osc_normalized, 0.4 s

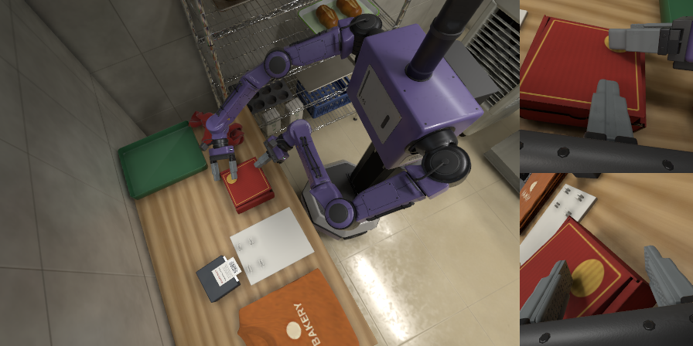R 651 -53 73, 14 87 -46, 83 -36 -43, 79. L 508 -45 118, 81 13 -58, 16 -99 0, 0. Base. Camera 555 398 1083, -4 -39 -92, -96 27 -7

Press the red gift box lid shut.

[0.000, 0.000, 0.000, 0.000, 0.000, 0.000, -0.67, 0.011, 0.005, -0.194, 0.000, 0.000, 0.000, 1.00, 0.000, 0.000, 0.000]
